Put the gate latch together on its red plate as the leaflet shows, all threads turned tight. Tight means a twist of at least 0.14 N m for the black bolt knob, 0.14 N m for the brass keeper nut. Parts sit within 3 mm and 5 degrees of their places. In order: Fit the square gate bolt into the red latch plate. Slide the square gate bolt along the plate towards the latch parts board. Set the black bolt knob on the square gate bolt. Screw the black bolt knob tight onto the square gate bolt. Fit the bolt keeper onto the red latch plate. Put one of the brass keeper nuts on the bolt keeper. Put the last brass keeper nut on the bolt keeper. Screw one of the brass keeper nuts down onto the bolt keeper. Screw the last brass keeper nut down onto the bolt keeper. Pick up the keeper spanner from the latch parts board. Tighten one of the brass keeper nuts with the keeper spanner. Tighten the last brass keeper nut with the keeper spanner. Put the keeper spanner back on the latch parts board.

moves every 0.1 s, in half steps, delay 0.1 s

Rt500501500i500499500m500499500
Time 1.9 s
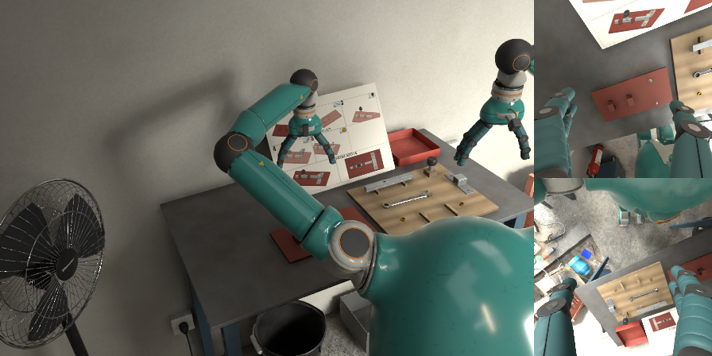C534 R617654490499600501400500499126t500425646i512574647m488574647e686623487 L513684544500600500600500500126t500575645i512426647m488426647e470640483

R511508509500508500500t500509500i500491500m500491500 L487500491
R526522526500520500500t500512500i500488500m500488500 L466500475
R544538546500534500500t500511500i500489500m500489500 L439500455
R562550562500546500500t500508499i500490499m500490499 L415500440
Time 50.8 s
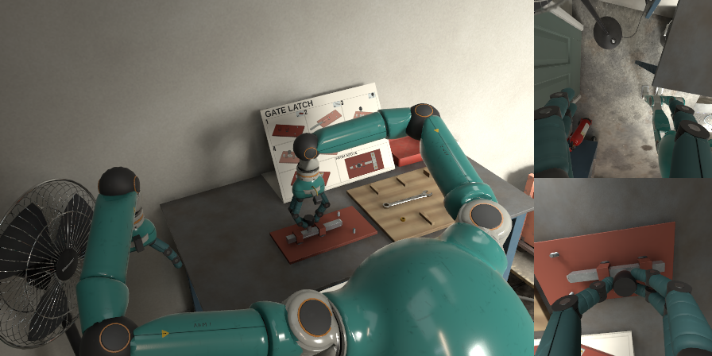C534 R512717519500600500401500489021t500481644i512519645m488519646e586649528 L421684437500600501586500551126t500575645i512426647m488426647e429653367

R498498496500614500500e498474489
R499498497501614498500
R499498497501614498500
R498498496501614498500e497480491
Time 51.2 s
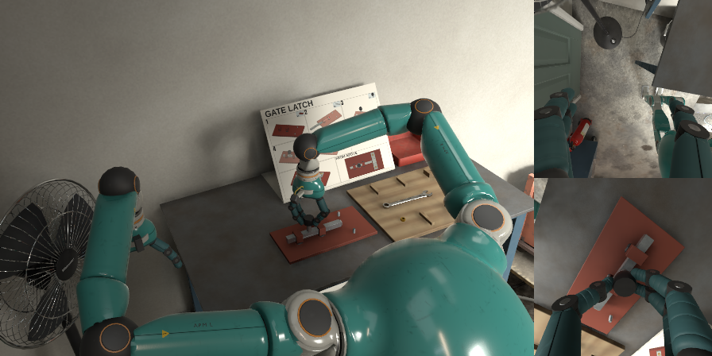C534 R512716519500600500419500559021t500481644i512519645m488519646e586646527 L421684437500600501586500551126t500575645i512426647m488426647e429653367

R497498498501616498500
R498498499501614498500e493474486
R498498499501612498500
R498498499501614498500
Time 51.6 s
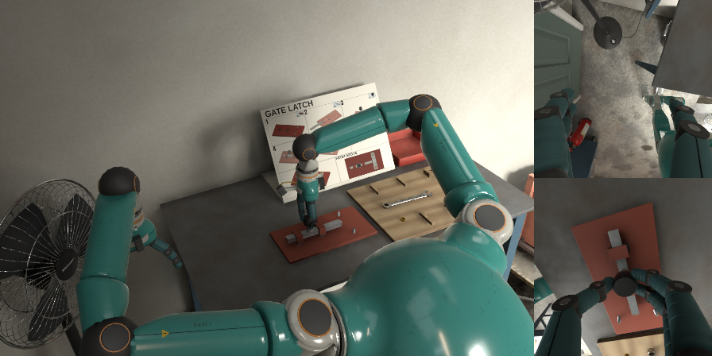C534 R512717519500600500501500600021t500481644i512519645m488519646e584640524 L420684437500600501586500551126t500575645i512426647m488426647e429653367

R497498501500614500500e493476486
R497498501500606500500
R500498500501566498500
R500498500500526500500
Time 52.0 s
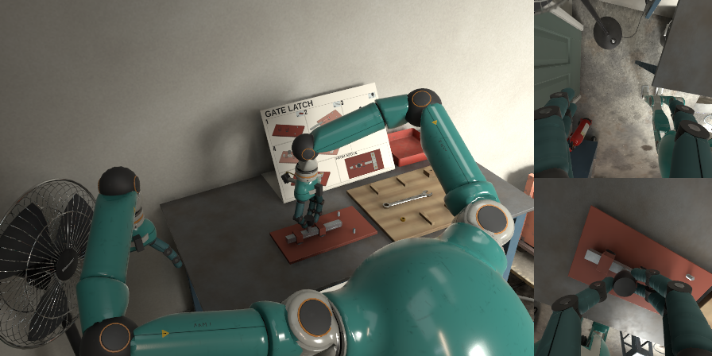C534 R511717519500600500567500575021t500481644i512519645m488519646e583637521 L421683437500600501586500551126t500575645i512426647m488426647e429653367

R500498500500504500500
hold
Rt500522490i500482493m500481492
Rt500508497i500494498m500493498
Rt500499500i500501500m500501500
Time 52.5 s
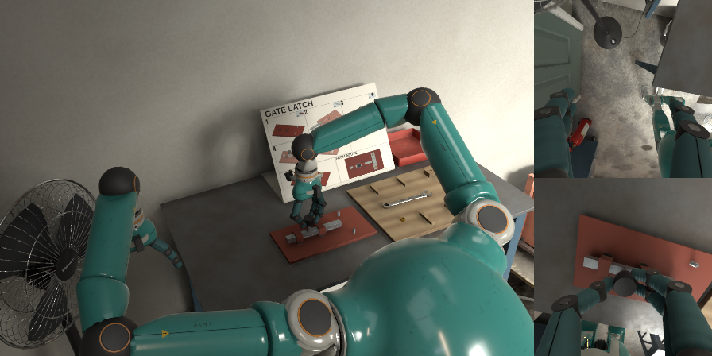C534 R511717519500600500574500567021t500481644i512519645m488519646e582636521 L421684437500600501586500551126t500575645i512426647m488426647e429653367

Rt500498500i500502500m500502500
Rt500497500i500503500m500503500
Rt500497500i500504500m500504500
Rt500497500
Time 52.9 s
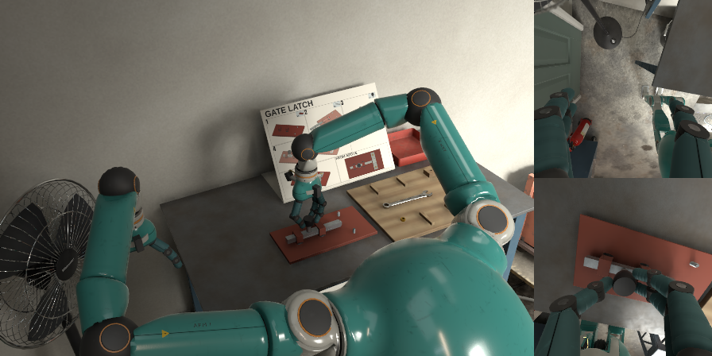C534 R511716519500600500574500567028t500477644i512522646m488522646e582636521 L421684437500600501586500551126t500575645i512426647m488426647e429653367

Ri500503500m500503500
Rt500498500i500503500m500503500
Rt500498501
R500500500500492500500t500498501i500502501
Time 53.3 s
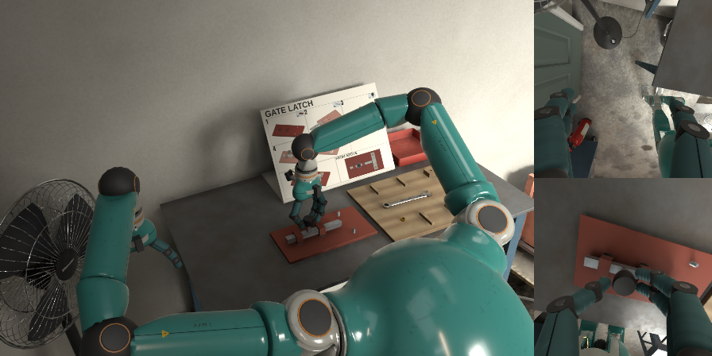C534 R511716519500600500574500567035t500474645i512526646m488526646e582636521 L421684437500600501586500551126t500575645i512426647m488426647e429653367

R500500500500454500500t500498501
R500500500500412500500e505516511
R502500501499392502500
R503500499499386502500e508520513
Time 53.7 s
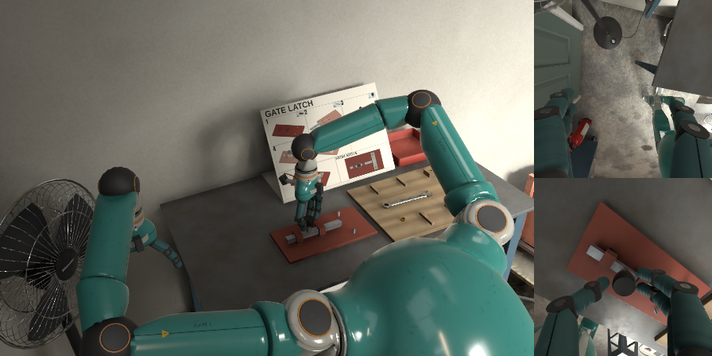C534 R511716519500600500529500596037t500473646i512527647m488527646e583639523 L420683437500600501586500551126t500575645i512426647m488426647e429653367

R503500499499386502500
R503500499500386500500
R502500501500386500500e505520511
R502500501499388502500
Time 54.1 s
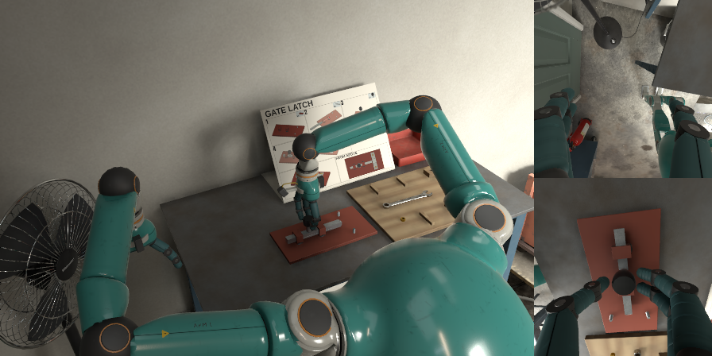C534 R512716519500600500447500585037t500473646i512527647m488527646e585644526 L421684437500600501586500551126t500575645i512426647m488426647e429653367

R503500502499388502500e506518509
R503500502500386500500
R501500503500386500500
R501500503498386499500e500518507
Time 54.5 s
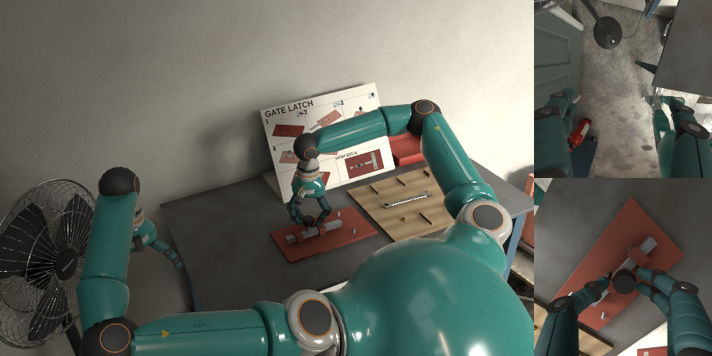C534 R512716519500600500404500527037t500472646i512527647m488527646e586647527 L421684437500600501586500551126t500575645i512426647m488426647e429653367

R501500503500386500500
R498500503499386502500e499512504
R499502502499386502500
R499498502499388502500
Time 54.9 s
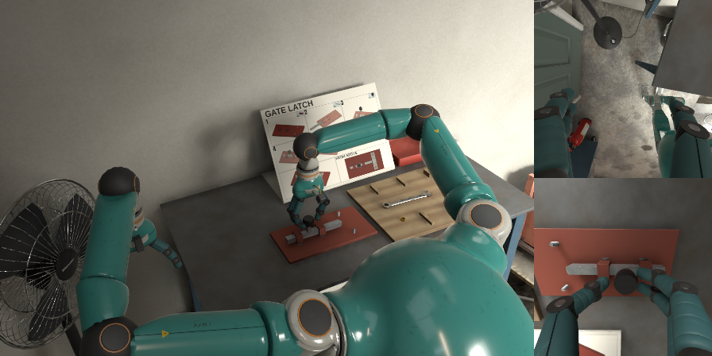C534 R512716520500600500422500438037t500472646i512527647m488527646e586652529 L421683437500600501586500551126t500575645i512426647m488426647e429653367

R499500502500386500500
R496500502500386500500e496510502
R497500501500386500500
R497498501499386502500
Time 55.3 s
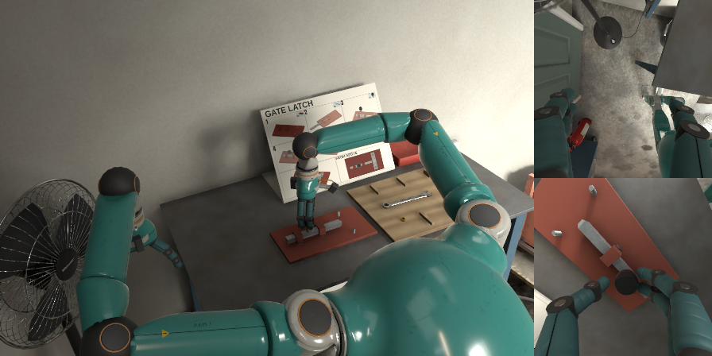C534 R511716520500600500495500400037t500472646i512527647m488527646e586655530 L421684437500600501586500551126t500575645i512426647m488426647e429653367

R498500499499386502500e499516504
R498502499500386500500
R497500498500386500500
R497500498499394502500e496510502
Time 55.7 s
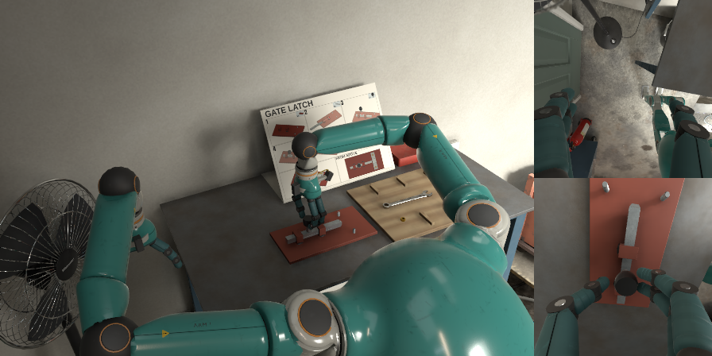C534 R511716520500600500572500430037t500472646i512527647m488527646e585659531 L421684437500600501586500551126t500575645i512426647m488426647e429653367

R498500499500434500500
R500500500500476500500
R500500500500496500500
hold
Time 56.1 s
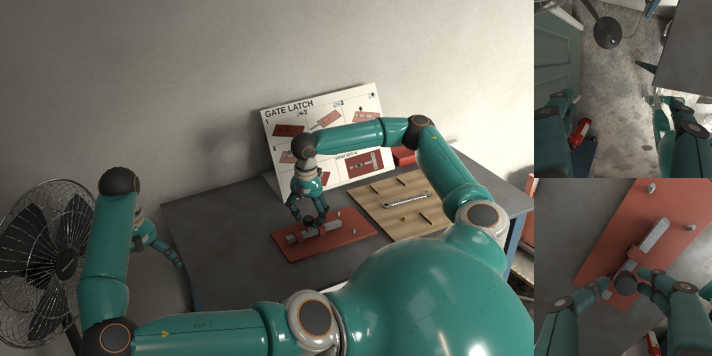C534 R511716520500600500589500454037t500472646i512527647m488527646e585660531 L421684437500600501586500551126t500575645i512426647m488426647e429653367

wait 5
Rt500508500i500491500m500492500
R503502499t500503499i500497499m500498499
Rt500514496i500489497m500490498
R500500500500506500500t500505500i500495500m500501500
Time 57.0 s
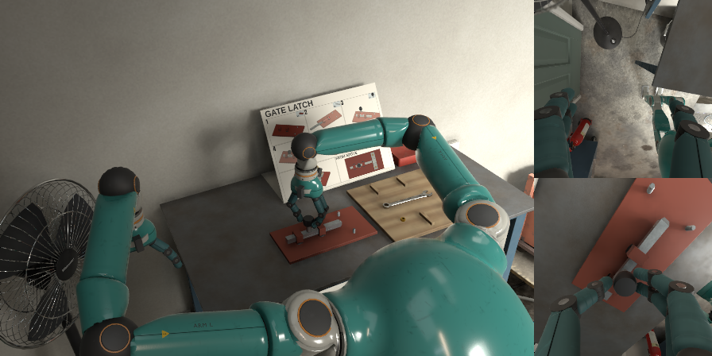C534 R511716520500600500589500454029t500477645i512522646m488523646e585660531 L421684437500600501586500551126t500575645i512426647m488426647e429653367

R500500500500546500500t500503501i500497501
R502500501500588500500t500505499i500496499m500494499
R502502501501606498500t500517492i500486494m500484495e501486498
R502502501501610498500t500519491i500485494m500484495
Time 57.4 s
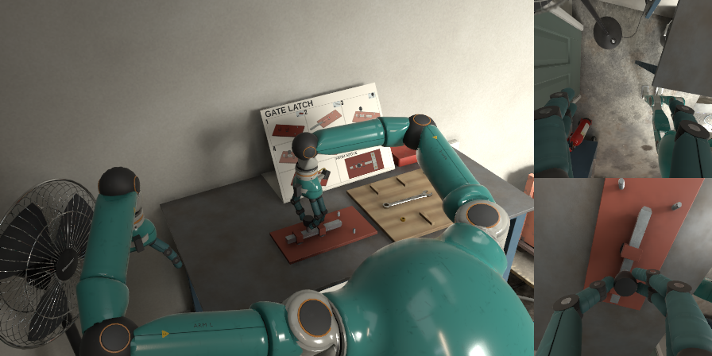C534 R511716520500600500553500415023t500481645i512519646m488522646e586658531 L421683437500600501586500551126t500575645i512426647m488426647e429652367

R502500501500612500500m500485495e502480494
R502500501500612500500t500520491i500484494m500484495
R502500501501610498500t500521490i500482493m500482494
R502500501501612498500t500524488i500480492m500480493e499482494
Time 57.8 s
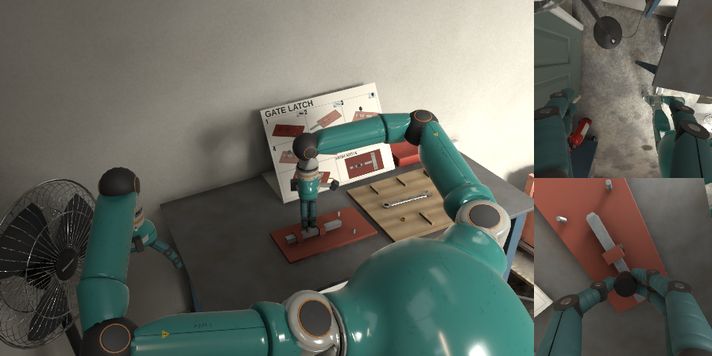C534 R512716520500600500474500403021t500482644i512519646m488521646e586655530 L421683437500600501586500551126t500575645i512426647m488426647e429653367

R502500501501612498500t500526486i500479491m500479492
R502500501503612499500t500528485i500477490m500477491
R500500500503612499500e502482494
R500500500501610498500t500527485
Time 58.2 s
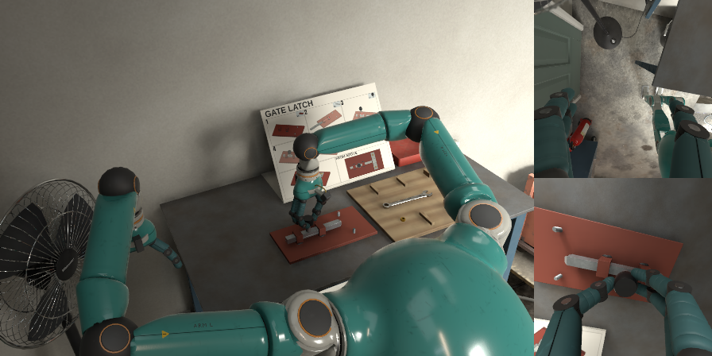C534 R512716519500600500417500445021t500482644i512519645m488521646e586653530 L421684437500600501586500551126t500575645i512426647m488426647e429653367

R501500498501612498500
R501500498501612498500e498478492
R500500500500612500500
R500500500501612498500
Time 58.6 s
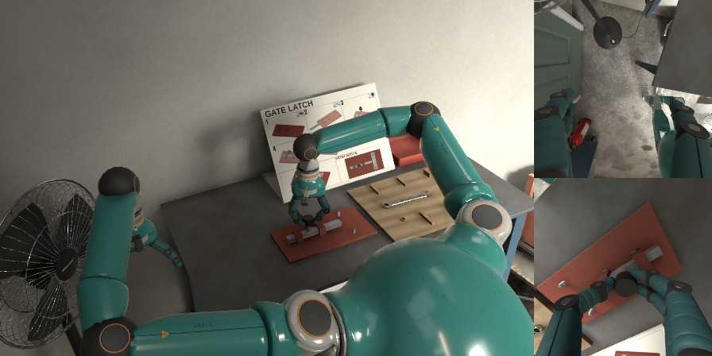C534 R512716519500600500406500535020t500482644i512519645m488521646e586648528 L421683437500600501586500551126t500575645i512426647m488426647e429653367

R500500500501610498500e497480491
R498500499501610498500
R498500499501612498500
R498500499500612500500e493478488
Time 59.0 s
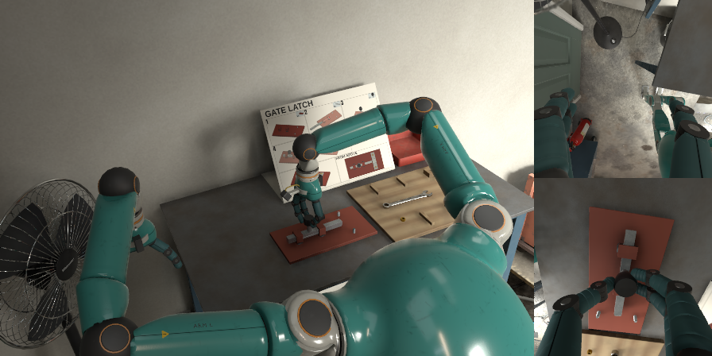C534 R512717519500600500462500592020t500482644i512519645m488521646e585644526 L421684437500600501586500551126t500575645i512426647m488426647e429653367

R498500499500612500500
R498500499501606498500
R497500501501594498500e493480488
R498500499500580500500
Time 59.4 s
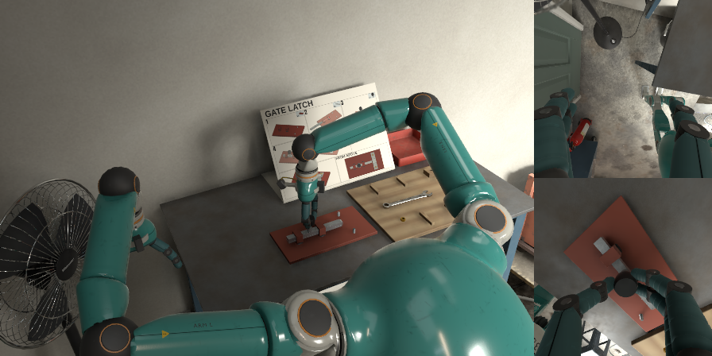C534 R511717519500600500537500593021t500482644i512519645m488521646e583639523 L421683437500600501586500551126t500575645i512426647m488426647e429653367

R498498499500574500500
R500498500500566500500
R500500500500542500500e498488492
R501500498
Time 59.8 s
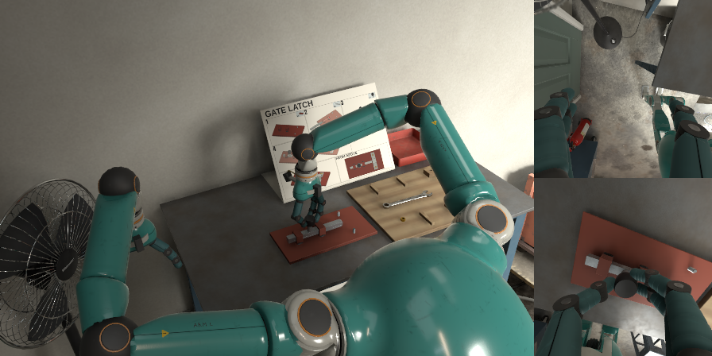C534 R511717519500600500573500568020t500483644i512517645m488522646e583637521 L420684437500600501586500551126t500575645i512426647m488426647e429653367

hold
hold
R498500496
R496500495
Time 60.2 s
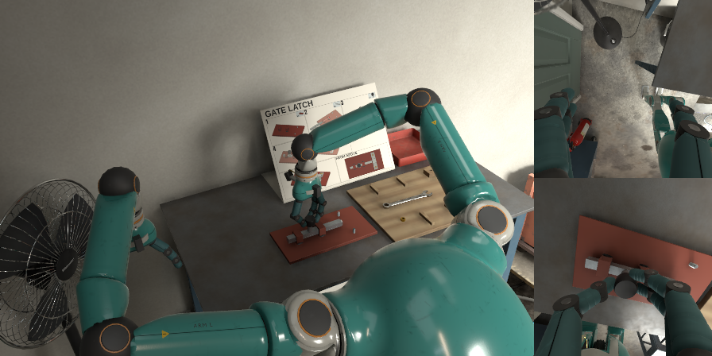C534 R511717519500600500574500567020t500483644i512516645m488522646e582637521 L421684437500600501586500551126t500575645i512426647m488426647e429653367

hold
hold
R496500495
R493500496
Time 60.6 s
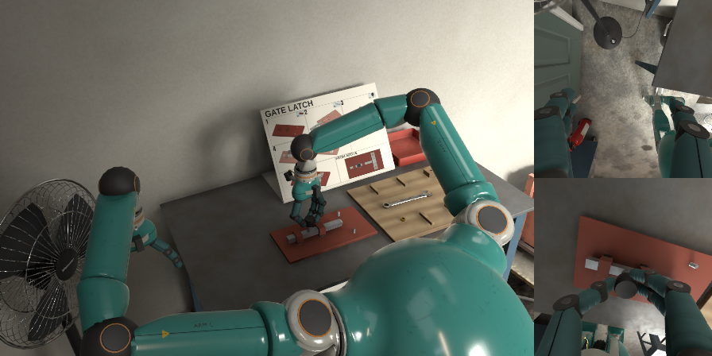C534 R511717519500600501574499567020t500483643i512516645m488522646e582637521 L421684437500600501586500551126t500575645i512426647m488426647e429653367

hold
R498500496
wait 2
R502500497
R504500498i500481492m500475490
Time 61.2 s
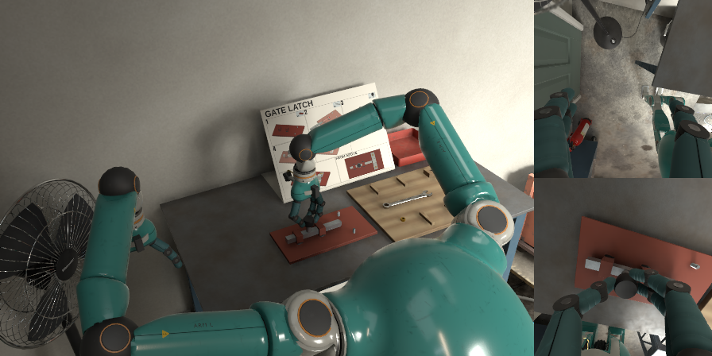C534 R510717519500600500574500567020t500483644i512516645m488522646e581637521 L421684437500600501586500551126t500575645i512426647m488426647e429653367

hold
hold
R503500499500510500500
R503500499500518500500
R504500498498522499500
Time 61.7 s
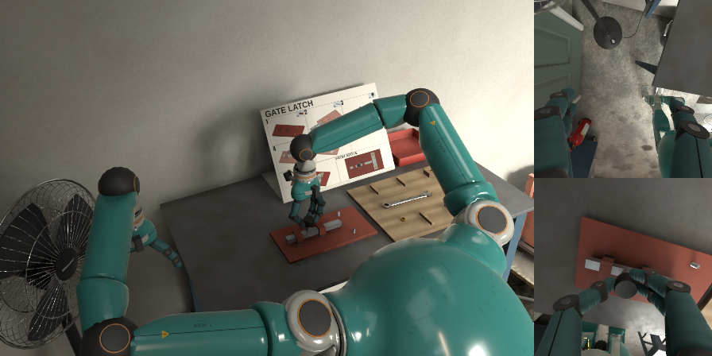C534 R510717519500600501577500564019t500483644i512516645m488522646e581636521 L420684437500600501586500551126t500575645i512426647m488426647e429653367

R502500497497522501500
hold
R503500495500506500500t500528485i500482492m500472489
R503500495
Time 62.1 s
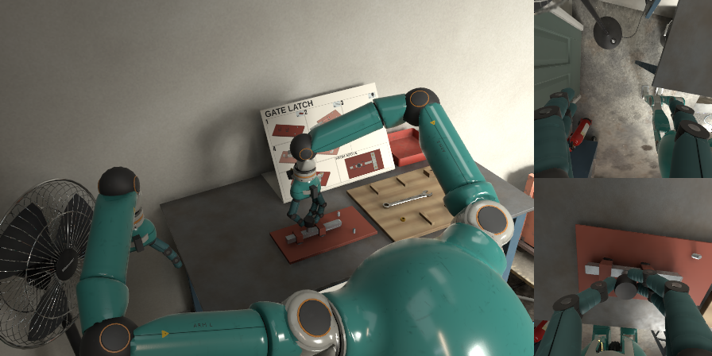C534 R510716519500600500584500555018t500483643i512514644m488523646e581636521 L420684437500600501586500551126t500575645i512426647m488426647e429653367

hold
Rt500521490i500487495m500478493
Rt500508497i500496498m500492498
Rt500499500i500501500m500501500
Rt500498500i500502500m500502500
Rt500497500i500503500m500503500
Rt500496500i500504500m500503500
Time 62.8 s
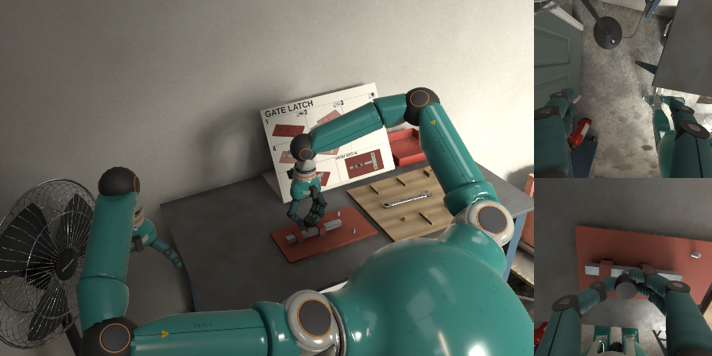C534 R510716519500600501584500554023t500481644i512516645m488525646e582636521 L420684437500600501586500551126t500575645i512426647m488426647e429653367

Rt500493501i500509501m500504500
Ri500510501m500502500
Rt500495501i500510501m500499500
Ri500508501
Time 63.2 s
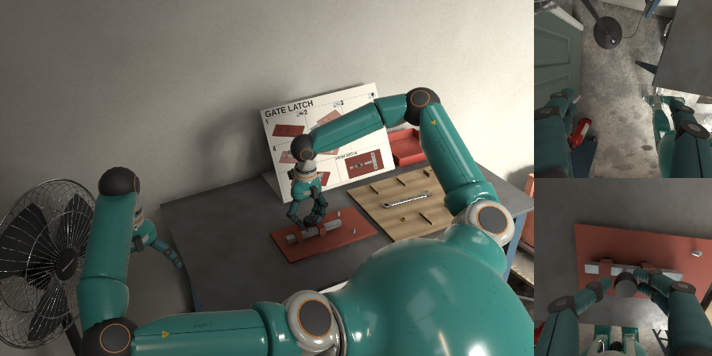C534 R510716519500600500584500554036t500474645i512525646m488528646e582636521 L421684437500600501586500551126t500575645i512426647m488426647e429653367

Ri500502501m500499500
Ri500499500
Ri500497500
hold
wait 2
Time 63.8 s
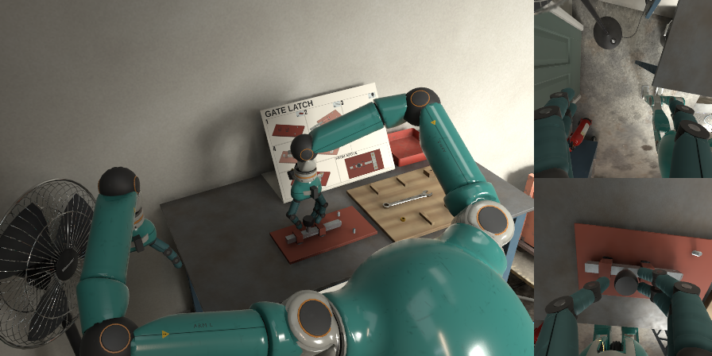C534 R510716519500600500584500554037t500473645i512527646m488527646e582636521 L421684437500600501586500551126t500575645i512426647m488426647e429653367

R500500500500494500500
R502500501500470500500
R503498502500446500500
R504498501499434502500e507508507
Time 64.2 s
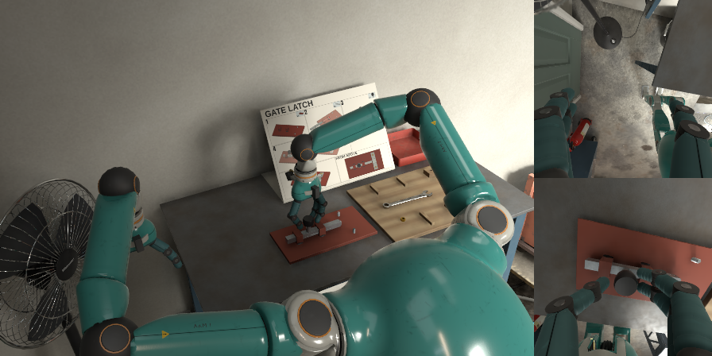C534 R511716519500600500571500570037t500473645i512527646m488527646e582637522 L421684437500600501586500551126t500575645i512426647m488426647e429653367

R503498499499436502500
R500500500500460500500
hold
R498500499500498500500
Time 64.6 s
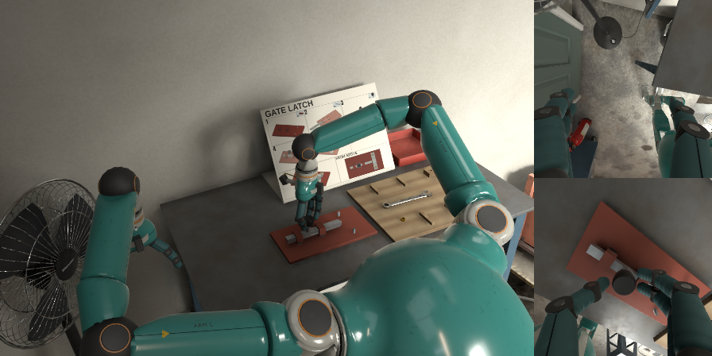C534 R511716519500600500547500589037t500473645i512527646m488527646e583639523 L421684437500600501586500551126t500575645i512426647m488426647e429653367

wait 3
R502498501t500507500i500492500m500492500
Rt500511500i500489500m500488500
R503498499t500508500i500492500m500492500
Rt500507498i500494498m500494498
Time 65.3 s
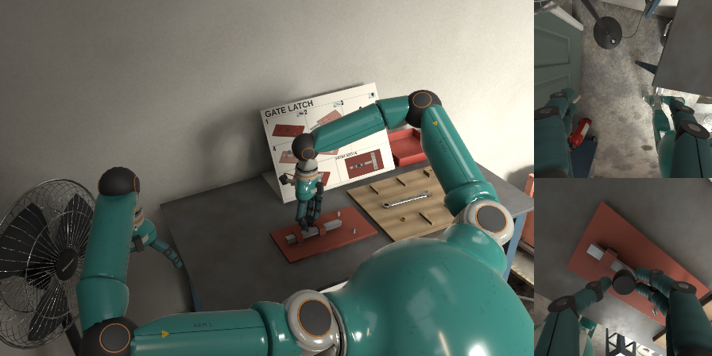C534 R511716519500600500546500589025t500479645i512521647m488520647e583638523 L421684437500600501586500551126t500575645i512426647m488426647e429653367

Rt500518492i500486495m500487495
Rt500529484i500477490m500478490
Rt500530484i500476490m500478490
R500498500500502500500t500530484i500474489m500476490
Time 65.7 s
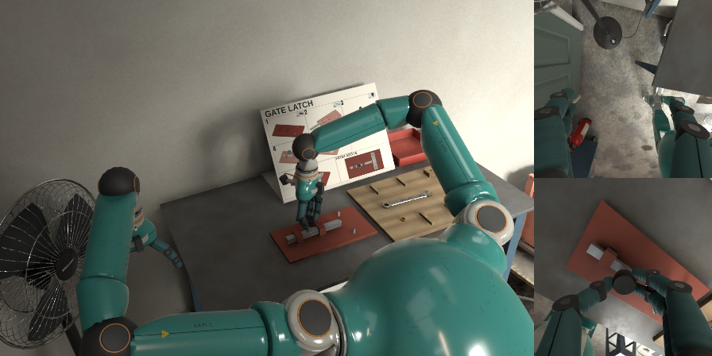C534 R511716519500600500546500589020t500481644i512519646m488518646e584638523 L420684437500600501586500551126t500575645i512426647m488426647e429653367

R500498500500512500500
R499498502500522500500
R499498502500526500500
R499498502500526500500
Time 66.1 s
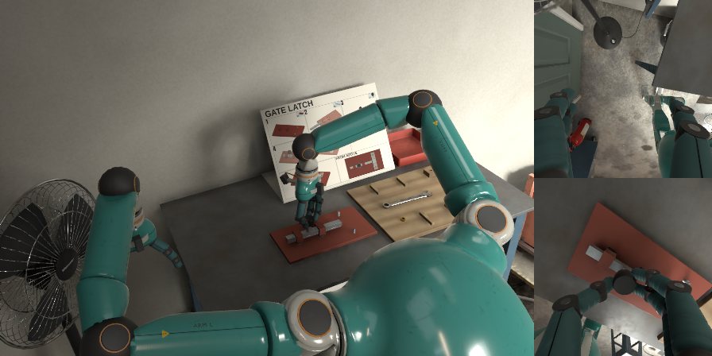C534 R511716519500600500555500583020t500481644i512519646m488518646e583638522 L421684437500600501586500551126t500575645i512426647m488426647e429653367

R499498502500518500500
R499498502500510500500
hold
hold
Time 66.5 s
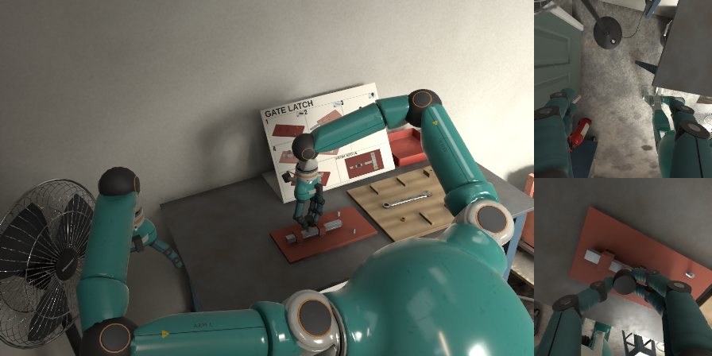C534 R511716519500600500562500579020t500481644i512519646m488518646e583638522 L421684437500600501586500551126t500575645i512426647m488426647e429653367

Rt500516494i500487496m500488496
Rt500501500i500499500m500499500
Rt500499500i500501500m500501500
Rt500498500i500503500m500502500
Rt500497499i500503499m500503499
Rt500492500i500508500m500509500
